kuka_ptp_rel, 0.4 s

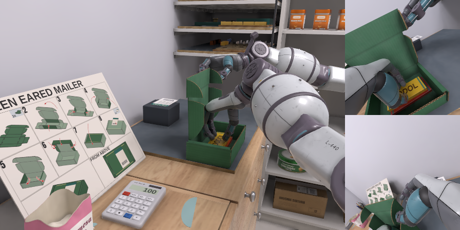R joints 48 38 -26 97 85 -44 38, 774 -121 230, -2 93 -38, 100 2 0, 36, tips 21 28 153, 30 84 155, 6 84 154. L joints 59 28 -57 108 19 -78 61, 701 -7 64, 5 -13 -99, -100 2 -6, 21, tips 22 -37 153, 30 -79 155, 6 -78 154. Torso joints 512. Base. Camera 466 859 422, 40 -86 -31, -90 -43 1

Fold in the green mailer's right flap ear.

R: PTP_REL {A1 -0.12, A2 -0.05, A3 -0.05, A4 0.10, A5 -0.14, A6 0.12, A7 0.06}
R: GRIP(33.5)
R: SET_thumb({thumb_x 0.1, thumb_y 1.5, thumb_z -0.2})
L: GRIP(26.6)
L: SET_middle({middle_x -1.1, middle_y -0.8, middle_z -0.3})
